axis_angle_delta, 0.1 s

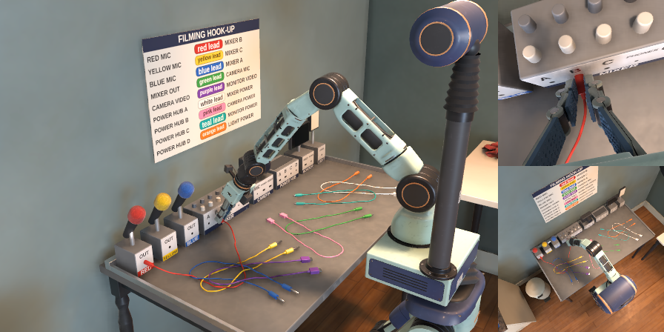R 682 81 55, 53 1 -85, 0 -100 0, 12. Base. Camera -362 1251 899, 57 -73 -39, -79 -61 -3

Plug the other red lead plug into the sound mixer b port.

position: 0.0 0.0 0.0; rotation: -0.27 -0.95 -0.14 0.3; gripper: 0.0
